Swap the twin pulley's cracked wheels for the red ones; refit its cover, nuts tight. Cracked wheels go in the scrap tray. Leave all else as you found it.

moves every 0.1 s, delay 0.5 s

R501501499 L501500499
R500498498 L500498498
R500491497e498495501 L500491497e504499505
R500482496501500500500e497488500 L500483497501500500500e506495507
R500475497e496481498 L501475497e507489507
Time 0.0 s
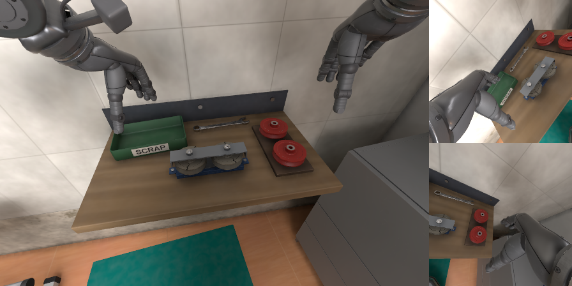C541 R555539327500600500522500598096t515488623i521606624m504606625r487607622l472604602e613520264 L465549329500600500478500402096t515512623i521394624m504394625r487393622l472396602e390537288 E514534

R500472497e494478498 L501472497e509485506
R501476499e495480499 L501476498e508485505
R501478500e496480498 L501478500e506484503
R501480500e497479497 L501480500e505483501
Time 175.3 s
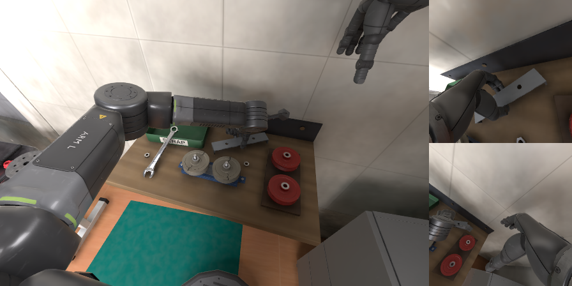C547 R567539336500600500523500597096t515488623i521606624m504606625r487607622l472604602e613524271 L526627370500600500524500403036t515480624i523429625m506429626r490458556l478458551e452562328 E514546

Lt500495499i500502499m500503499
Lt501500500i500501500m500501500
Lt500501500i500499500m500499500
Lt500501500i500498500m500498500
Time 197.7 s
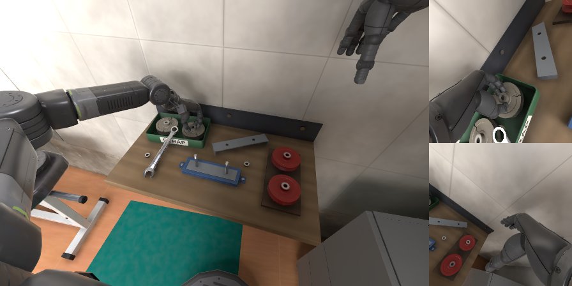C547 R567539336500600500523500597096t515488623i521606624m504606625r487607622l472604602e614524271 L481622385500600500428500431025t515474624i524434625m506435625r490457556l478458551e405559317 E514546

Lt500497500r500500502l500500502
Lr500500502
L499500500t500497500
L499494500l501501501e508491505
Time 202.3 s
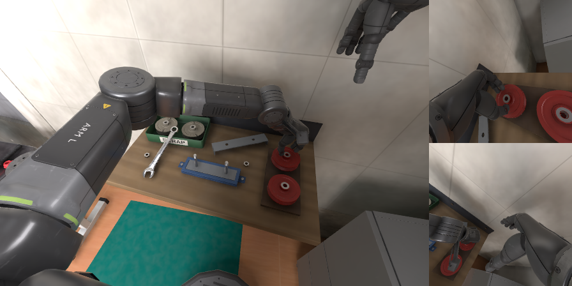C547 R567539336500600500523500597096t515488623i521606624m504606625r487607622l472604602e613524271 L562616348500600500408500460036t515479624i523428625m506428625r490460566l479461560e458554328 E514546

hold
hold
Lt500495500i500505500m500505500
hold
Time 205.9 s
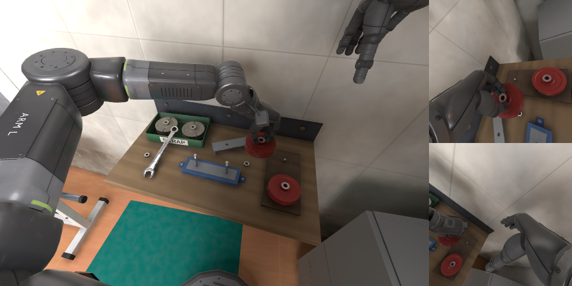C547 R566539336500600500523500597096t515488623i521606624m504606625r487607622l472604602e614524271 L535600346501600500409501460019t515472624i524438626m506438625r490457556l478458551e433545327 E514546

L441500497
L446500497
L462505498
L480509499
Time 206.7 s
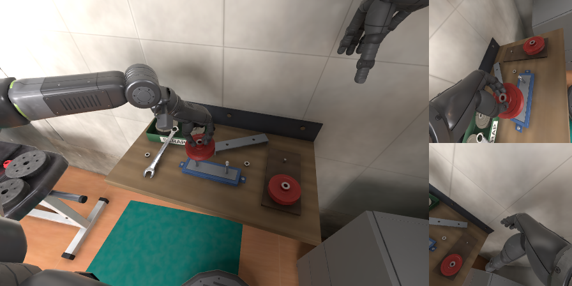C547 R567539336500600500523500597096t515488623i521606624m504606625r487607622l472604602e614524271 L490600344501600500409501460019t515472624i524438626m506438625r490457556l478458551e393548307 E514546

hold
L498504500
L499508500
L499510500e512495511
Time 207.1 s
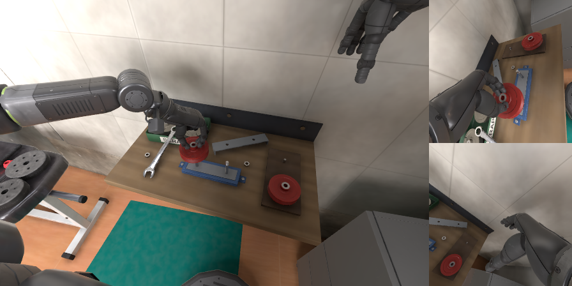C547 R567539336500600500523500597096t515488623i521606624m504606625r487607622l472604602e614524271 L487602344500600500408500460019t515472624i524438626m506438625r490457556l478458551e389550304 E514546

L499509500e511496510
L498510500
L498511500
L498516500
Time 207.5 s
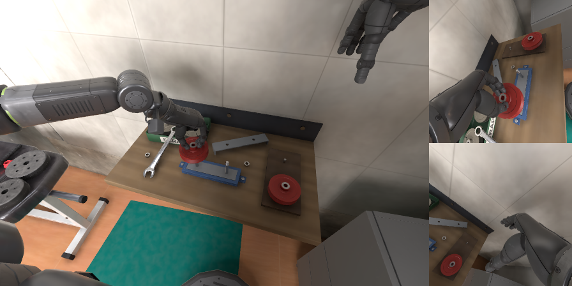C547 R567539336500600500523500597096t515488623i521606624m504606625r487607622l472604602e614524271 L487603344500600500408500460019t515472624i524438626m506438625r490457556l478458551e389550304 E514546

L498520499
L498523499
L498523500
L498519500
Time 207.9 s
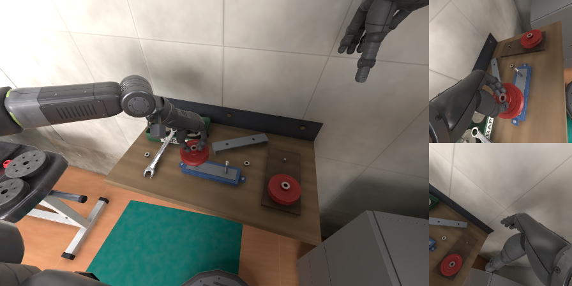C547 R567538336500600500523500597096t515488623i521606624m504606625r487607622l472604602e614524271 L487606344500600500408500460019t515472624i524438626m506438625r490457556l478458551e389550305 E514546

L498514500
L498507500
hold
hold
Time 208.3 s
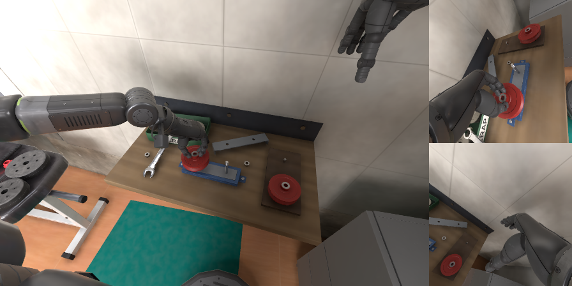C547 R567538336500600500523500597096t515488623i521606624m504606625r487607622l472604602e614524271 L487614343500600500408500460019t515472624i524438626m506438625r490457556l478458551e390553305 E514546

hold
Lt501491498i500504499m500504498
Lt500497499i500501499m500502499
Lt500501500i500499500m500499500
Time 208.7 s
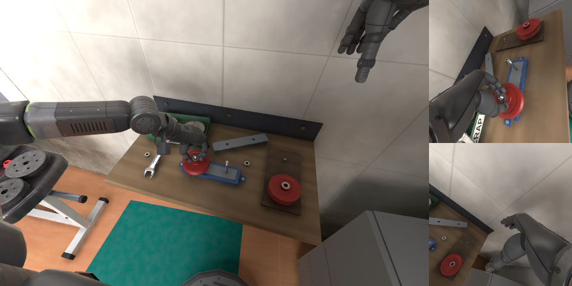C547 R567538336500600500523500597096t515488623i521606624m504606625r487607622l472604602e614524271 L487619344500600500408500460019t515472624i524438625m506438625r490457556l478458551e391555306 E514546

Lt500501500i499499500m500499500
Lt500502500i500498500m500498500
Lt500502500i500498500m500498500
Lt500506500i500493500m500493500r500501501l500501501
Lt500506500i500492500m500493500r500501502l500500503
Li500494500m500494500r500502506l500501504
L499501500t500501500r500501504l501502506
Lt500499500r500502504
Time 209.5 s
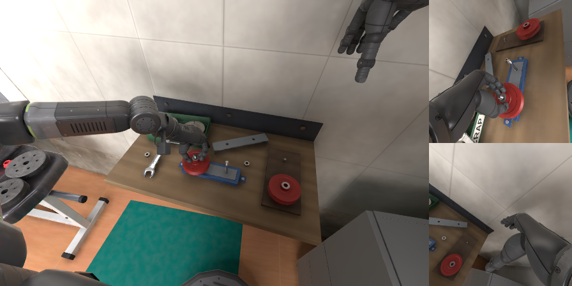C547 R567538336500600500523500597096t515488623i521606624m504606625r487607622l472604602e614524271 L487619344500600500408500460023t515474625i524436626m506436626r490457556l478458551e391555306 E514546

Lr500502503l500501502
Lr500501503l500500502
Lt500499500
L498500500r500500502
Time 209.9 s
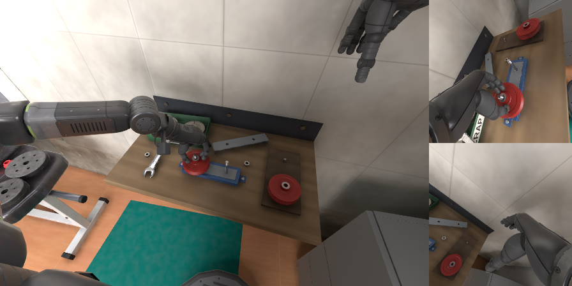C547 R567538336500600500523500597096t515488623i521606624m504606625r487607622l472604602e614524271 L487619344500600500408500460036t515480624i524429625m506429625r490458558l478458553e391555306 E514546

L498494500r500500502
L499485499l501501501
L503477498501500500500r500499501
L511474495e517484514
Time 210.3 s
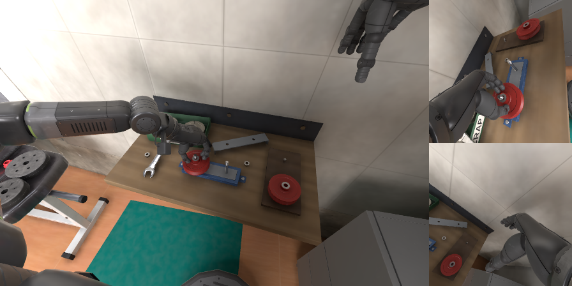C547 R567538336500600500523500597096t515488623i521606624m504606625r487607622l472604602e614524271 L487619344500600500408500460036t515479624i524428626m506428625r490461564l478460558e391555306 E514546

L527481489e530485524
L542491483e544489533
L551500480e553495537
L553500480500500500500e558495536
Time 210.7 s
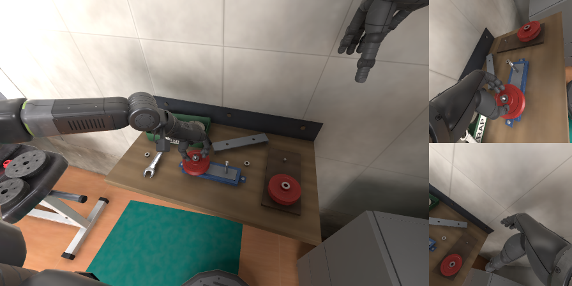C547 R567538336500600500523500597096t515488623i521606624m504606625r487607622l472604602e614524271 L488615343500600500408500460035t515478624i524428626m506428625r490461566l479461560e390554306 E514546

L552500479e563496533
L552500478e564497529
Re511506490 L552499479e568497525
L552499479e569498521
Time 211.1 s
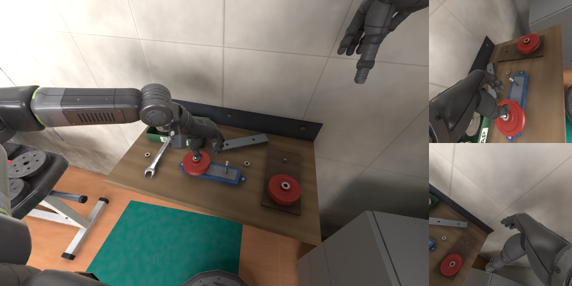C547 R567539336500600500523500597096t515488623i521606624m504606625r487607622l472604602e614524271 L500609339500600500409500460035t515478624i524428626m506428625r490460566l479461560e396550311 E514546

L552502479e571500517
L553499480e574498511
L549501481
L543502482
